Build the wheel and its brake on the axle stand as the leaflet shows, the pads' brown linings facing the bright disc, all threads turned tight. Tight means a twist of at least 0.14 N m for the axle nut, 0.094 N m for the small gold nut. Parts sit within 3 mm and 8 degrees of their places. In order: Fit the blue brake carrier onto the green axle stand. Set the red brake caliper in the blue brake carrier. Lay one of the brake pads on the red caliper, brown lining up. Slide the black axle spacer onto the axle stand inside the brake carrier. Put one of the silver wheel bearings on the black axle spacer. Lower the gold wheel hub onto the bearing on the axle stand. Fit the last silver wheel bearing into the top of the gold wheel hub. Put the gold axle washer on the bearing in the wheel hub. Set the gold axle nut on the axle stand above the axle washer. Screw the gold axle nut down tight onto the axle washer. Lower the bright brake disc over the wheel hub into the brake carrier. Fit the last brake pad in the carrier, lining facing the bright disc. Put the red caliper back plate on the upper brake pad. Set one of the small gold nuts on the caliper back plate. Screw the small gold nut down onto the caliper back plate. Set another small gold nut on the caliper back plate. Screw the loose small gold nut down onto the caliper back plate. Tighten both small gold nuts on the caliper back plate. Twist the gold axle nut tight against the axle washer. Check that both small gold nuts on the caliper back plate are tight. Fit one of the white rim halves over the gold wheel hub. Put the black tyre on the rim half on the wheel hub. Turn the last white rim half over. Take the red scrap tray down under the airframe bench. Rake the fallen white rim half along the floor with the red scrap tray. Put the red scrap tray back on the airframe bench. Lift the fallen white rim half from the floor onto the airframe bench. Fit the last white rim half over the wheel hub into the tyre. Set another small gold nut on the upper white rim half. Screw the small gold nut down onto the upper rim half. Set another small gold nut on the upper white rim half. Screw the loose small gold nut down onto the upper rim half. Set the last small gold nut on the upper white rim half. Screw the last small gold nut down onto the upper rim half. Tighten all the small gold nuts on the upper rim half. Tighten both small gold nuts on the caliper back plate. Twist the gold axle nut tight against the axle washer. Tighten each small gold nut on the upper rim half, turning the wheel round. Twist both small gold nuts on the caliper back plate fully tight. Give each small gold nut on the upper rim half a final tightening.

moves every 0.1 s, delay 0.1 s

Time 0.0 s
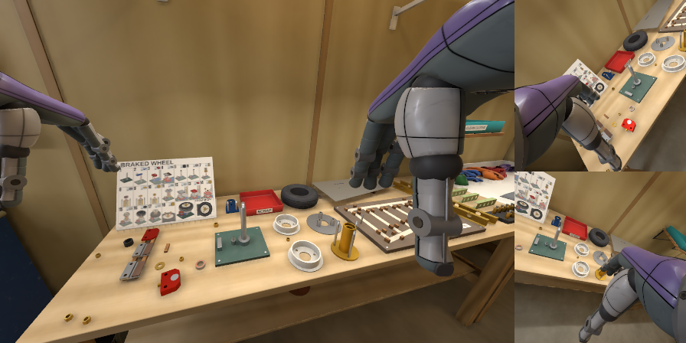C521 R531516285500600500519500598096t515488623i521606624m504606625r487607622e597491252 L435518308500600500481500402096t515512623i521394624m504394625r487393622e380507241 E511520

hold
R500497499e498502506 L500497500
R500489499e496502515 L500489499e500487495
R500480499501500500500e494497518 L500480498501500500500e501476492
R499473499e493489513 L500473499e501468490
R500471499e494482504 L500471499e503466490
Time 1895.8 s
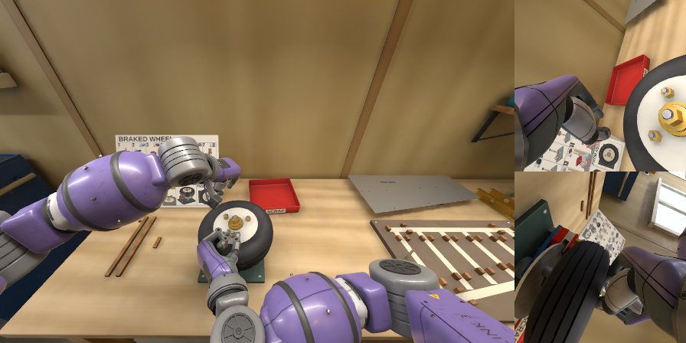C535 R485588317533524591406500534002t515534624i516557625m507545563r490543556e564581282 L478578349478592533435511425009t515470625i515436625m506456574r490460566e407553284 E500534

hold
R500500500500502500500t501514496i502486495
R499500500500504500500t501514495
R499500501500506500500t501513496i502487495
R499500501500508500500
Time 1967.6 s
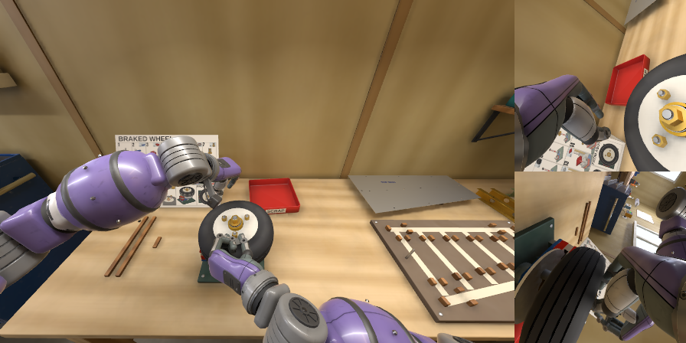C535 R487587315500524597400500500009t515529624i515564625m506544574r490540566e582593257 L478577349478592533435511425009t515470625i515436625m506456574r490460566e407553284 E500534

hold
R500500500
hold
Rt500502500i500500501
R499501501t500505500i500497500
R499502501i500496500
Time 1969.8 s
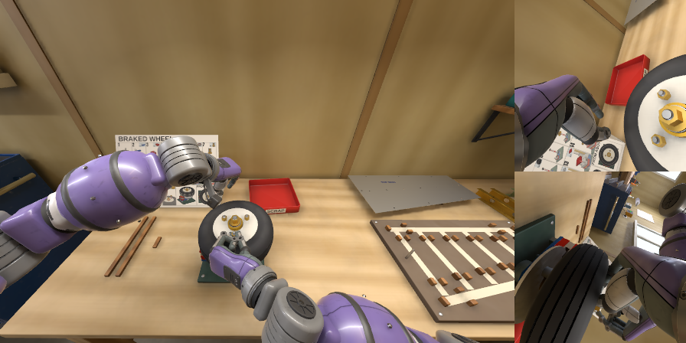C535 R487588316500524597400500500000t515537624i517555624m507545563r490542556e582593258 L478577349478592533435511425009t515470625i515436625m506456574r490460566e407553284 E500534

Rt501506498i500495498
Rt501504499i500497499
Rt500502500i500499500m500499502r500499502
R500500500500502500500t500501500i500499500m500499504r500499503
R499500500500504500500i500499500m500499505r500499504
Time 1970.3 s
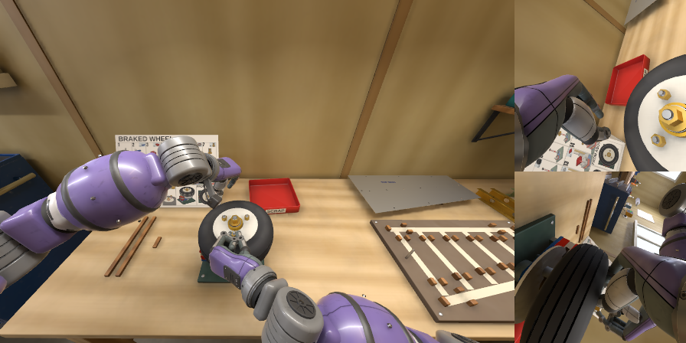C535 R487588316500524597400500500000t515537624i516556625m507545564r490542557e582593258 L478577349478592533435511425009t515470625i515436625m506456574r490460566e407553284 E500534

R498500500500507500500t500501500i500499500m500499504r500499504
R498500501500510500500i500499500m500500504r500499503
R498500501500512500500i500499500r500499503
R498500501500512500500t500502499i500500499m500500503
R498500500500512500500t500502500i500499500r500500502
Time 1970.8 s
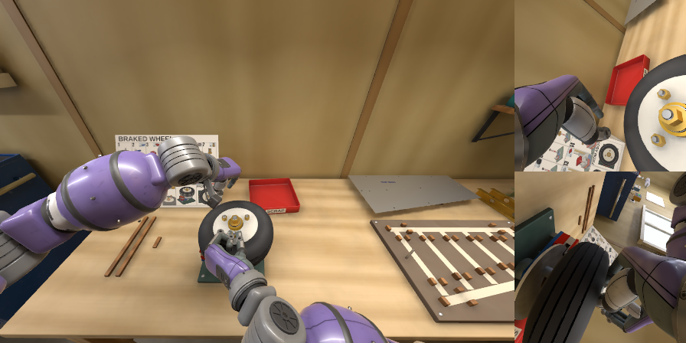C535 R487588316515524596401500516000t515536625i516557626m507544570r490541562e574597256 L478577349478592533435511425009t515470625i515436625m506456574r490460566e407553284 E500534

R498500500500510500500
R498500500500507500500r500500501
R499500500500504500500m500500501
Rt501503499r500500501
hold
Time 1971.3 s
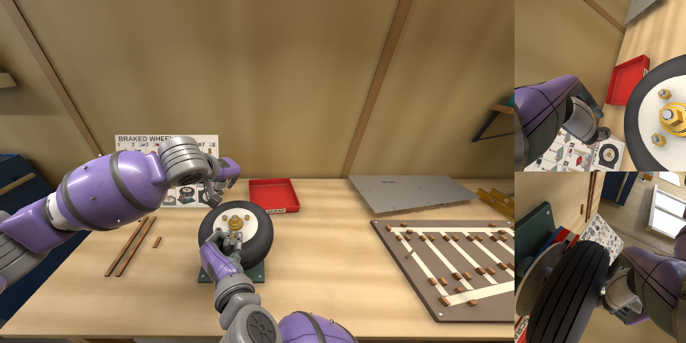C535 R487588316528524593404500529002t514534625i516559626m507543572r490540564e564601253 L478577349478592533435511425009t515470625i515436625m506456574r490460566e407553284 E500534

hold
Rt500503499i500498499
Rt500501500i500499500
Rt500499500i500501500
Rt500499500i500501500
Rt500498500i500502500
Rt500497500i499503500
Rt500495499i499505499
Rt501498499i500503499m500500501r500500501
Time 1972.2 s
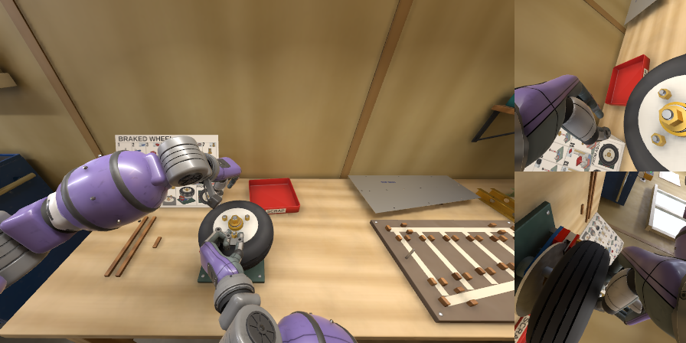C535 R487588316528524593404500529008t514530625i515562626m507544573r490541565e564601253 L478577349478592533435511425009t515470625i515436625m506456574r490460566e407553284 E500534

hold
Rt501501500
Ri500499500m499500501
Rt500501500
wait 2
R501499499500495500500
R503499499500488500500
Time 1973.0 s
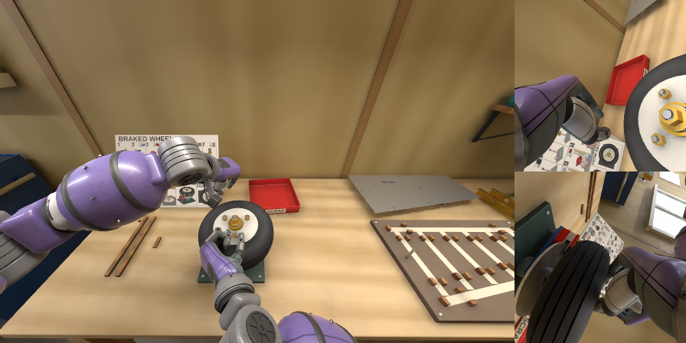C535 R486588316527524593404500528009t515529625i515564625m506544574r490541566e564601253 L478577349478592533435511425009t515470625i515436625m506456574r490460566e407553284 E500534

R505499500500481500500e543480513
R505500500500476500500
R505500500500478500500
R503500500500484500500
R501499500500491500500
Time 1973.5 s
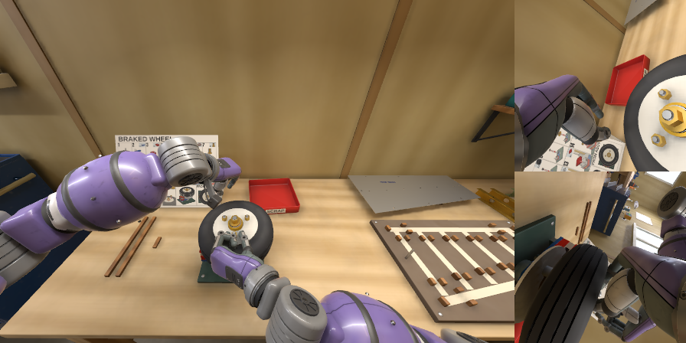C535 R487588316495524597400500495009t515529625i515564625m506544574r490541566e583592259 L478578349478592533435511425009t515470625i515436625m506456574r490460566e407553284 E500534

R500500500
hold
hold
Rt500503500i500497500
R499501501t500505500i500495500
Rt500505500i500495500
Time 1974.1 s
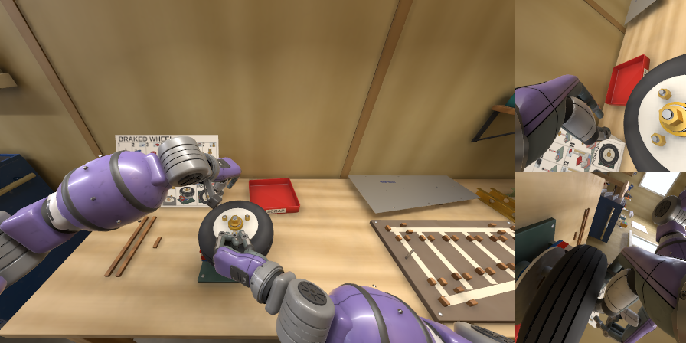C535 R487588316490524597401500490008t515530624i515563626m506544574r490541566e588588260 L478578349478592533435511425009t515470625i515436625m506456574r490460566e407553284 E500534

R499501500t500503499i500497499
Rt501511496i502489496m500500498r500500499
Rt502519493i503482493m500500497r500500497
Rt503523491i504479491
Rt503525489i504477489m500500497r500500497
Rt503522491i504481491m500500497r500500497
